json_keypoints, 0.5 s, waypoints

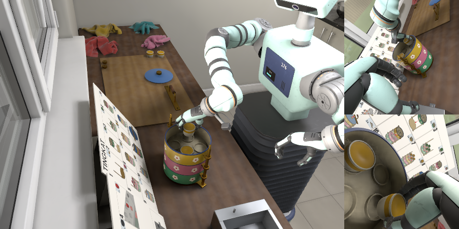R 500 116 172, -8 -33 -94, 97 -23 0, 38, tips 13 12 104, 18 63 105, 3 63 105. L 316 399 274, 6 -6 -100, -70 71 -9, 38, tips 13 -14 104, 18 -65 105, 4 -65 105. Base. Camera 781 778 796, -24 -74 -62, -96 27 5
{"right": {"points": [509.2, 156.2, 284.5, 471.6, 123.0, 171.7, 528.2, 110.0, 171.7], "thumb": [12.8, 12.5, 104.5], "index": [17.7, 63.0, 105.2], "middle": [3.0, 63.2, 104.8]}, "left": {"points": [308.8, 407.0, 393.5, 295.7, 420.0, 271.5, 335.9, 379.0, 276.4], "thumb": [12.9, -14.4, 104.3], "index": [17.7, -64.7, 105.5], "middle": [3.6, -64.6, 105.1]}, "base": [0.0, 0.0, 0.000]}

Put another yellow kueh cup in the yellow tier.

{"right": {"points": [510.7, 154.1, 264.4, 480.4, 122.9, 150.4, 523.2, 113.0, 150.2], "thumb": [13.8, 22.4, 102.8], "index": [17.9, 56.0, 104.0], "middle": [3.2, 59.4, 103.9]}, "left": {"points": [308.2, 407.5, 393.4, 295.7, 420.0, 271.3, 336.0, 379.0, 276.6], "thumb": [13.1, -14.1, 104.4], "index": [17.7, -64.6, 105.6], "middle": [3.6, -65.0, 105.3]}, "base": [0.1, 0.5, 0.000]}
